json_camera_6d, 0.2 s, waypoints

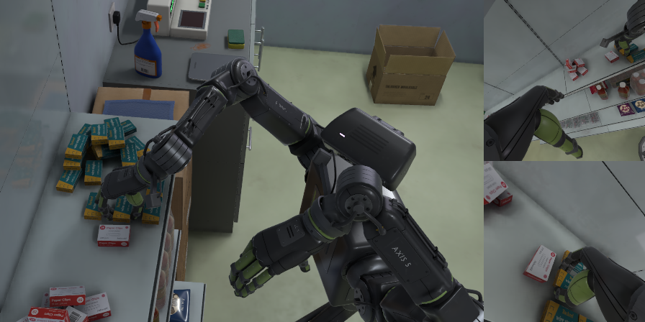R -260 114 1309, -9 67 74, -99 -12 -2, 33, tips 16 23 124, 24 70 125, 7 71 125, -10 43 56, -22 42 51. L 48 182 991, -8 69 72, 97 -11 21, 96, tips 15 12 123, 21 -106 124, 4 -106 125, -13 -107 122, -28 -104 102. Base. Camera 2302, 8 -69 -72
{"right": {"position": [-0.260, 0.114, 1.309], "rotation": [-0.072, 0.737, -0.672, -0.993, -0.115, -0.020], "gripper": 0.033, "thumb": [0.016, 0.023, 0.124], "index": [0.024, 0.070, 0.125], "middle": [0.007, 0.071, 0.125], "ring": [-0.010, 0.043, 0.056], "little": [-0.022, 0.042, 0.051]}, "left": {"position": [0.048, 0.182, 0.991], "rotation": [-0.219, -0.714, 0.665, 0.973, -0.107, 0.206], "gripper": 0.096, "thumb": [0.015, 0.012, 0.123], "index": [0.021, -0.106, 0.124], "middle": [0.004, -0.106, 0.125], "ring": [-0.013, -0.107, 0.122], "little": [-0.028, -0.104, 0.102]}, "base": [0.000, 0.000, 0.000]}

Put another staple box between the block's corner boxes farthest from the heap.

{"right": {"position": [-0.261, 0.114, 1.308], "rotation": [-0.072, 0.737, -0.672, -0.993, -0.115, -0.021], "gripper": 0.032, "thumb": [0.015, 0.022, 0.124], "index": [0.024, 0.071, 0.125], "middle": [0.007, 0.071, 0.125], "ring": [-0.010, 0.044, 0.055], "little": [-0.021, 0.041, 0.052]}, "left": {"position": [0.048, 0.182, 0.991], "rotation": [-0.219, -0.714, 0.665, 0.973, -0.107, 0.205], "gripper": 0.096, "thumb": [0.015, 0.012, 0.123], "index": [0.021, -0.106, 0.124], "middle": [0.004, -0.106, 0.125], "ring": [-0.013, -0.107, 0.122], "little": [-0.028, -0.104, 0.102]}, "base": [0.000, 0.000, 0.000]}
